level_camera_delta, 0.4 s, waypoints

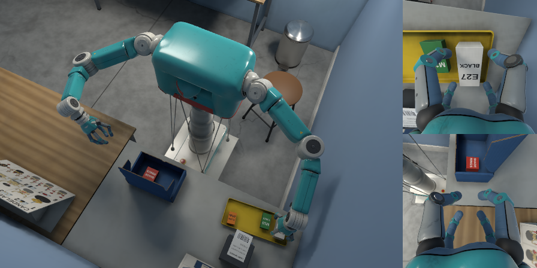R -406 1233 577, 57 76 -31, -79 40 -47, 44, tips 0 -29 123, 28 0 123, 0 29 123, -29 0 123. L 394 1380 208, 0 100 2, 90 -1 44, 84, tips 0 49 123, 49 0 123, 0 -49 123, -49 0 123. Base. Camera 1435, 2 90 44, 100 -2 0

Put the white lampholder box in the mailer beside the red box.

R500500500500500500499t500500500i500500500m500500500r500500500 L500516500500500500496t500496500i496500500m500504500r504500500 B500500500
